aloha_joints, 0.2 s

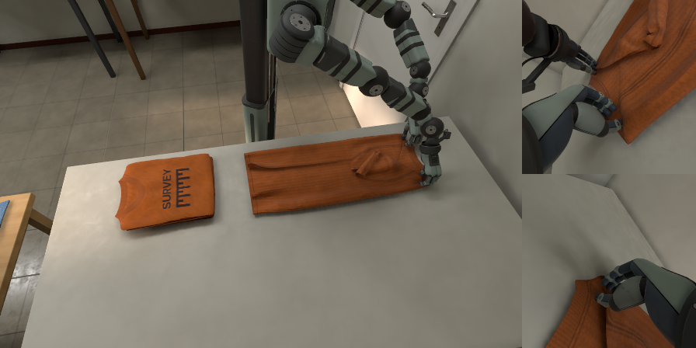R joints 67 -18 -11 16 42 -35 50, 622 -175 794, 2 0 -100, 51 -86 1, 14, tips 12 26 104, 18 53 105, 4 53 104, -10 53 102. L joints 66 14 78 62 27 2 -106, 535 -17 794, -1 -1 -100, -51 86 0, 17, tips 12 -24 105, 18 -54 105, 3 -55 105, -11 -55 102. Torso joints 822. Base. Camera 268 -911 1701, -21 50 -84, 93 37 -2
[1.157, 0.238, 1.357, 1.075, 0.472, 0.040, -1.848, 0.21, 0.012, -0.024, 0.105, 0.018, -0.054, 0.105, 0.003, -0.055, 0.105, -0.011, -0.055, 0.102, 1.162, -0.310, -0.189, 0.283, 0.740, -0.606, 0.875, 0.18, 0.012, 0.026, 0.104, 0.018, 0.053, 0.105, 0.004, 0.053, 0.104, -0.010, 0.053, 0.102, 0.822, 0.000, 0.000, 0.000]

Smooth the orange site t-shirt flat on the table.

[1.152, 0.232, 1.353, 1.062, 0.469, 0.035, -1.852, 0.06, 0.013, -0.034, 0.102, 0.018, -0.047, 0.103, 0.003, -0.053, 0.104, -0.011, -0.048, 0.102, 1.156, -0.310, -0.209, 0.281, 0.722, -0.617, 0.895, 0.00, 0.014, 0.042, 0.099, 0.017, 0.044, 0.103, 0.004, 0.050, 0.103, -0.010, 0.049, 0.102, 0.822, 0.000, 0.000, 0.000]
